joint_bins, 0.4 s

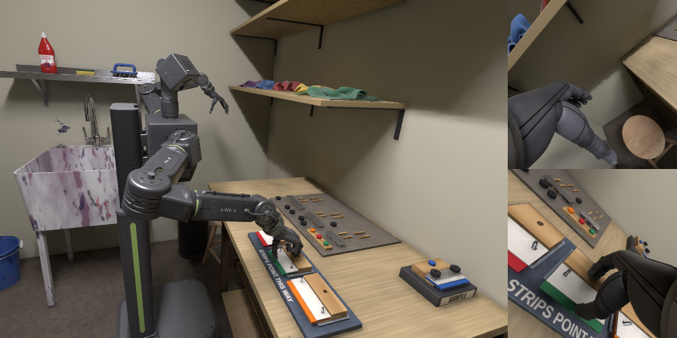R joints 97 122 -114 123 70 -39 10, 318 -492 53, 2 0 -100, 100 -6 2, 49, tips 13 9 104, 20 70 105, 5 70 105, -8 34 52, -18 34 47. L joints 39 119 -16 109 115 -69 10, 378 448 373, 0 0 -100, -100 0 0, 81, tips 13 10 103, 18 -89 104, 3 -90 105, -11 -90 102, -24 -88 86. Torso joints 669. Base. Camera -81 -1096 559, 39 86 -31, 92 -40 6

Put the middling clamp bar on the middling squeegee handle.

133 126 147 136 135 105 134 124 128 132 128 128 124 128 128 124 128 128 128 131 128 127 129 128 128 127 128 128 128 128 255 128 128 128 128 128 128 128 128 128 128 128 128 128 128 128 129 128 128 128
